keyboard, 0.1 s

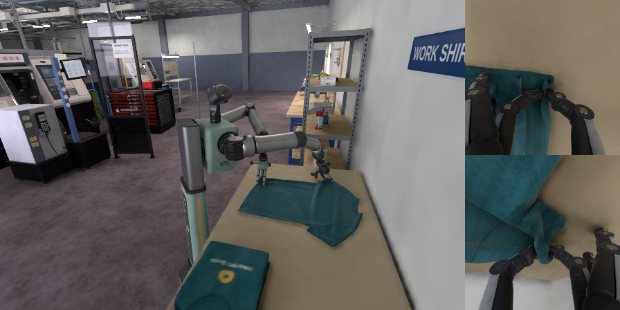R 625 804 1521, 39 90 17, -39 -1 92, 1, tips 0 -13 143, 23 87 141, 0 6 143, -23 78 145. L 193 805 1585, 2 100 4, 33 -5 94, 0, tips 0 12 144, 23 -86 141, 0 -4 143, -23 -85 142. Base. Camera 822, -1 36 93, 100 3 0

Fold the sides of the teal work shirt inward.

R> x1
